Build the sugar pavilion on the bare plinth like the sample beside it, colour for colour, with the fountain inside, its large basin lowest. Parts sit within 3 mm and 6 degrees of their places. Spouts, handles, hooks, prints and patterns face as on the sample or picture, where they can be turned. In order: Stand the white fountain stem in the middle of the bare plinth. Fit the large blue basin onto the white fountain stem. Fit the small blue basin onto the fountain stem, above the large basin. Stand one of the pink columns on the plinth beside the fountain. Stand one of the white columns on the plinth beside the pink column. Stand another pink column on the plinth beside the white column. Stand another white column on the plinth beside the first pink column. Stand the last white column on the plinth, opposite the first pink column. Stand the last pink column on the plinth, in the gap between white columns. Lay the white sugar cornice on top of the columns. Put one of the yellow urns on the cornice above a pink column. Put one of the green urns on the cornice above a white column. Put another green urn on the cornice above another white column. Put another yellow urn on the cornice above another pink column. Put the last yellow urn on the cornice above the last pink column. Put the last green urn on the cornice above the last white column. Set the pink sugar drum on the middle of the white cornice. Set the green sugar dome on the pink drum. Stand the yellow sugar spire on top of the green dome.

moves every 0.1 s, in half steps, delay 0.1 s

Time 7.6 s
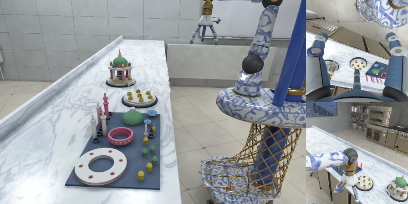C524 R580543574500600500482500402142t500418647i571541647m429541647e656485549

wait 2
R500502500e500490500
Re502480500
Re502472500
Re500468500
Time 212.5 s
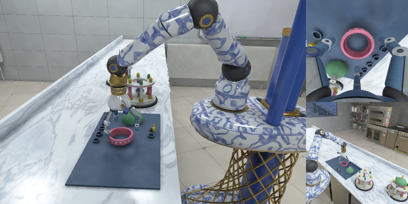C524 R470611431501600500401501513115t500435647i557533647m444533647e536502417

R500502500
hold
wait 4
R500508502
R500518502
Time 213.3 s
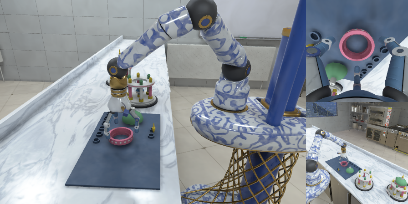C524 R470611431500600500401500513115t500435647i557533647m444533647e536502417

R500528502
R500532500498498500500
R500526500
R500518500
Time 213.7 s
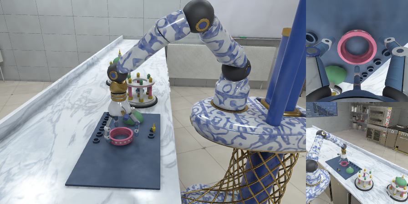C524 R470617431501600499401501512115t500435647i557533647m444533647e533505417

hold
hold
hold
Rt500506500i496498500m504497500
hold
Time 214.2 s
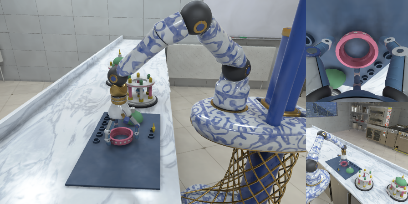C524 R470619431501600499401501512114t500435647i556533647m444533647e532505417

Ri496498500
Ri496498500m504498500
Rt500501500i496498500m504498500
Rt500502500i496497500m504498500
Rt500503500i496497500m504498500
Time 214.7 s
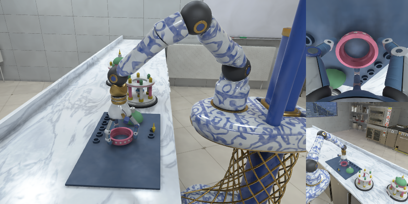C524 R470619431501600499401501512100t500441647i550529647m450529647e532505417

Rt500503500i496497500m500501500
Rt500499500i499500500m501500500
Rt500503500i495497500m506496500
Rt500506500i491495500m511493500
Rm510494500
Rt500506500i491495500m509496500
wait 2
R500492500
R500482502
R501460504500502500500
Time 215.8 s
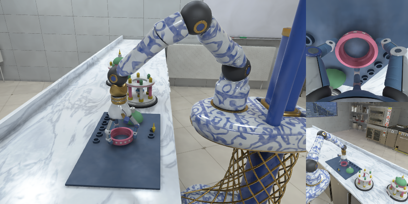C524 R470618431501600499401501512097t500442647i549528647m452528647e533504418

R503438508
R505416523500504500500e531462510
R505406539500508498500
R508412560500512498500
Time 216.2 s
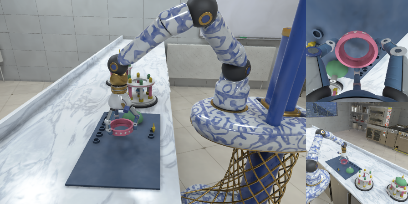C524 R471604435500600499401500514097t500442647i549528647m452528647e539497420

R511426578500516500500
R513444595500518500500
R512458603502518498500
R514470607502518498500
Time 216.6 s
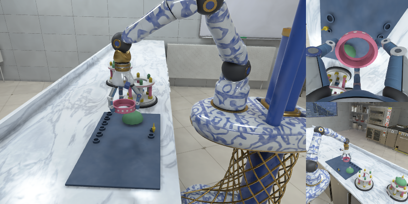C524 R473589452500600499403501526097t500442647i549528647m452528647e542489429

R516476607500518500500e491492535
R516478607500518500500
R515478609502518498500
R513478609502518498500
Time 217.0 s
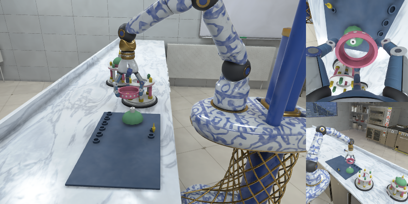C524 R476584475500600499408501538097t500442647i549528647m452528647e539488438

R515478609500518500500
R515478609500518500500
R515478609502518500500e476510543
R514478607502518500500e474514543
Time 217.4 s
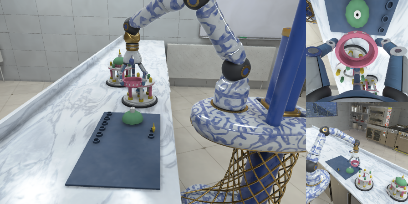C524 R480580498501600499414501550097t500442647i549528647m452528647e535489448

R514478607502518500500e475516551
R515480609502518500500e474518557
R514486607500518500500e473522561
R513508597500516500500e472528559
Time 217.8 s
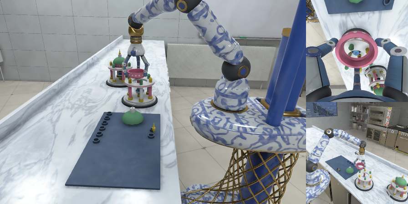C524 R483575521501600499421501561097t500442647i549528647m452528647e529493460

R511534582502512500500
R507550551502508500500
R503552523502506500500
R501540506
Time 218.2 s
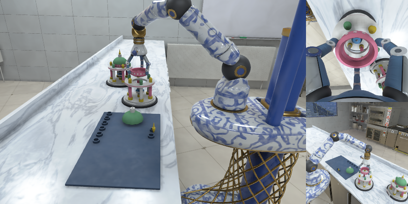C524 R485583535501600499426502568097t500442647i549528647m452528647e524499468

R502526502
R502512500500502502500
hold
hold
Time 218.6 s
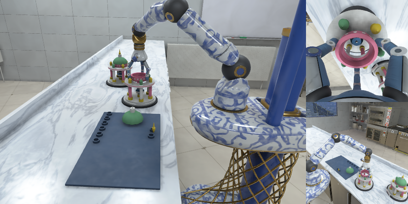C524 R485588536500600499428501569097t500442647i549528647m452528647e523500469

hold
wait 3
R498500500
R498502500
R498504500500498500500
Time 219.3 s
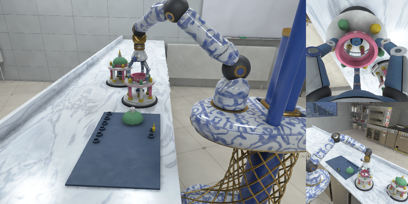C524 R485588536500600499428501569097t500442647i549528647m452528647e523500469

R498508498
R500510498
R500510500
R500508500
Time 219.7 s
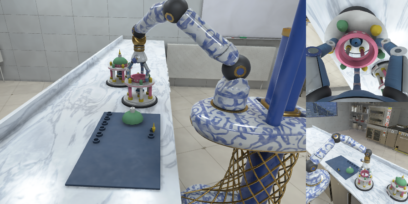C524 R485590536500600499427501569097t500442647i549528647m452528647e523501469

hold
R500502500
hold
hold
hold
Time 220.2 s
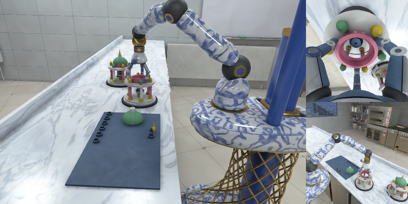C524 R485591536500600499427501568101t500440647i550528647m450529647e523501469

Rt500503500i495498500m504498500
Rt500499500i500500501m500500501
Ri501500500m499501500
Rt500498500i501501500m499501500
Rt500498500i502501500m498501500
Rt500497500i502501500m498501500
Rt500496500i504503500m496503500
Rt500498500
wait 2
R500496500
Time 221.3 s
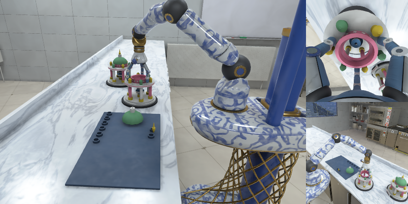C524 R485591536500600499427501568109t500437647i554531647m446531647e523501469

R500486500
R500474500
R500462500m499500500
R500462500
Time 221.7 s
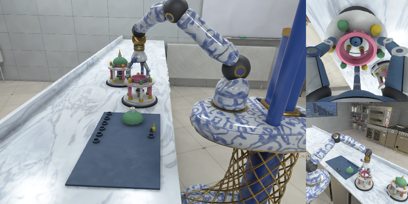C524 R485587536500600499427501568109t500437647i554531647m446531647e524499469

R502474500
R500486500
Re495504493
R500498500
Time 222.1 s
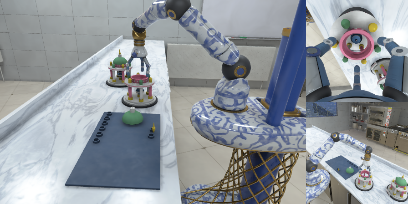C524 R485582536500600499427501568109t500437647i554531647m446531647e525498468

hold
hold
R500486498t500506500i496498500m504498500
R499474490t500512500i491495500m508495500
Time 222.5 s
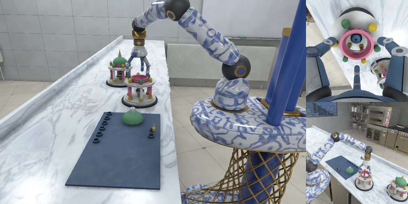C524 R485582536500600499427501568109t500437647i554531647m446531647e525498468

R497468463t500511500i491495500m509495500
R495472431t500507500i490494500m509495500
R493486404t500504500i490494500m510495500
R493502392500498498500t500503500i490494500m510494500
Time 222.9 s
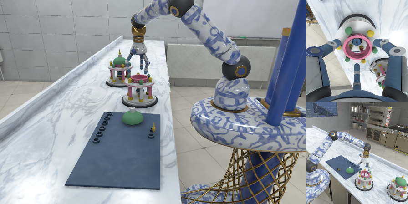C524 R484576526500600499427500568085t500449647i543525647m456525647e530492459

R491510388t500505500i490494500m510494500e528482431
R491512386t500510500i489494500m511494500e527486433
R492512384500498500500t500512500i489494500m511494500e531486436
R491514386t500512500i490494500m511494500e530490444
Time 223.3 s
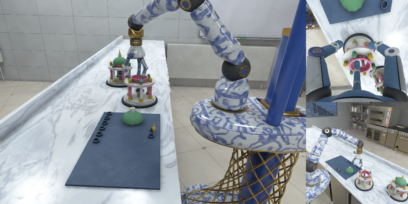C524 R482578502501600500426500568060t500458647i531518647m468518647e536488444

R491522392498498500500t500512500i495497500m505497500e523496449
R492534398t500502500i497498499m503498499e515504452
R494556412t500504498i492496497m508495497
R495572435t500505500i499499500m502499500
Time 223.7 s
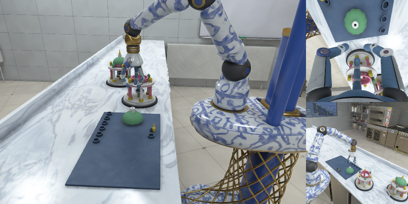C524 R480585479501600500425500567042t500468647i523513647m476514647e540489434

R497572461500498500500t500504499i497498499m503498499
R499564480t500505499i495497498m505497498
R499544494t500499500i502501500m498501500
R500528500t500500501i504502501
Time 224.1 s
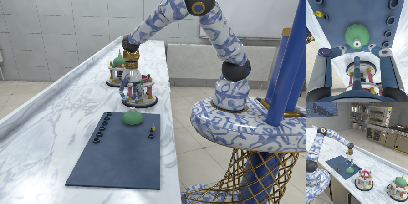C524 R479599471501600500425501566029t500474645i518510645m482511645e535494431

R500512500m496502502
Rm498501501
hold
hold
hold
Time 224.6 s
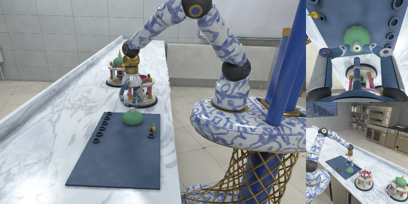C524 R479601471501600500425501566036t500473646i523513646m478513646e535494431

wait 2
R500508500
R500518500
R500528500498500500500
R500532498
R500526500
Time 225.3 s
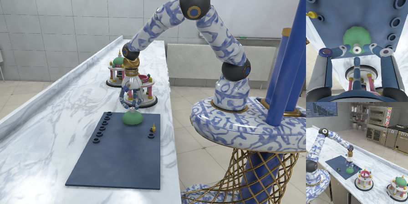C524 R479606471501600499425501566036t500473646i523513646m478513646e532496431

R500516500
hold
R500502500500498500500
hold
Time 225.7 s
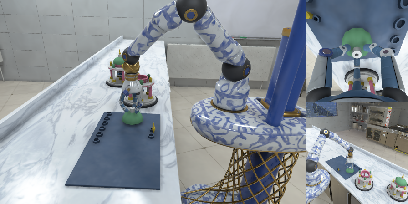C524 R479609471501600499425501566036t500473646i523513646m478513646e531497432

hold
Rt500502500i499499500m502499500
Rt500504500i497498500m504498500
Rt500504500
Rt500504500i497498500m504498500
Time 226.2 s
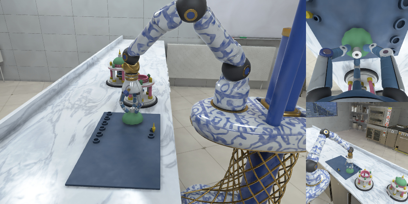C524 R479609471501600499425501566031t500476646i521512646m480512647e531497432

Rt500504500i497498500m504498500
Rt500504500i497498500m504497500
Rt500504500i496498500m504497500
Rt500504500m500499500
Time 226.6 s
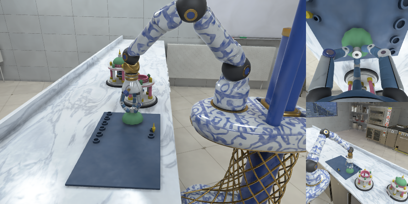C524 R479609471501600499425501566022t500481646i518510646m484509647e531497432

Rt500499500i496498500
Rt500501500i499500500m502499499
Rt500504498i496498498m508496497
Rt500507497i494496496m510494495
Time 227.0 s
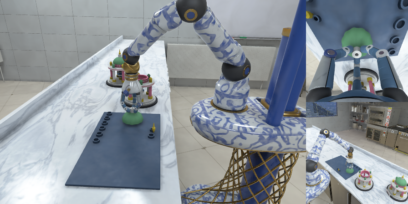C524 R479609471501600499425501566019t500482647i515509646m485509647e531497432

Rm509495496
Ri494496497
Ri493496497
Rt500506497m508495496
Rt500507497m508494496
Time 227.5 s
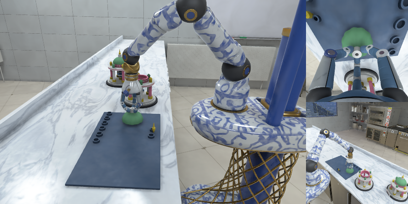C524 R479609471501600499425501566018t500483646i515508646m486509646e531497432

R500498500
R500492500i492496496
R502480500e509494493
R502460502m509494495
R501440506i492495496
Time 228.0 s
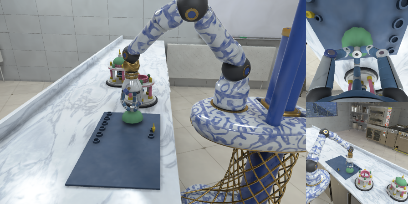C524 R479605471501600499425501566018t500483646i515509646m486508646e533496431

R500418516500502500500t500508497m510493495
R502404527i491494496
R504402541500504500500
R507408555500504500500i491495495e519476525
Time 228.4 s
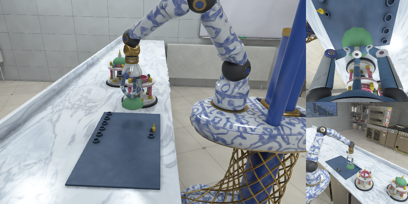C524 R480586477500600499426501567018t500483646i515508646m486508646e540488435

R506422572500504498500
R507434584500504498500
R507448594500506500500
R509460600500506500500
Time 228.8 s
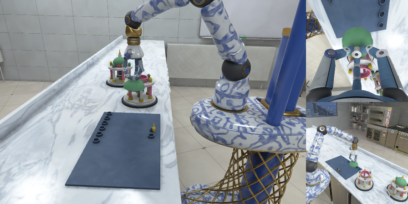C524 R481572494500600499428501569018t500483646i515508645m486508646e540486443

R508470604500506500500
R510474606e469518552
R510476606500504500500
R508480604502506500500
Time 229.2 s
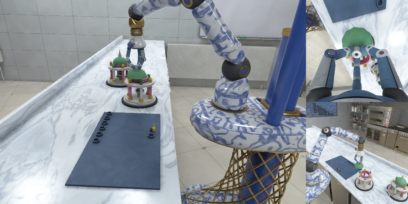C524 R483566516501600498430502572018t500483646i514508645m486508646e534489454

R509490600502506500500
R508504588t500509496i492494496
R506524561500502500500
R504538533
